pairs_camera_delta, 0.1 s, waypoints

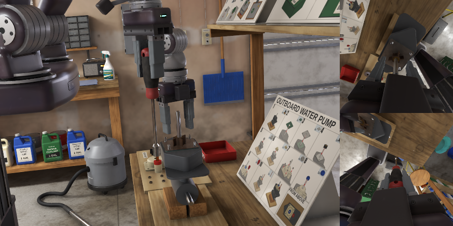R -40 -85 807, 6 97 23, 68 13 -72, 32. L 22 35 1058, 8 97 23, -88 18 -45, 58. Base. Camera 533, -7 -97 -23

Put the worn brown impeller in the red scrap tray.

R: position x=+0 y=+0 z=+0 rotation rx=-0.2 ry=-0.8 rz=+0.1 grip=-10 | L: position x=+2 y=+17 z=+4 rotation rx=-1.0 ry=-17.1 rz=-3.9 | base forward=+1 left=+0 turn_left=+0.0
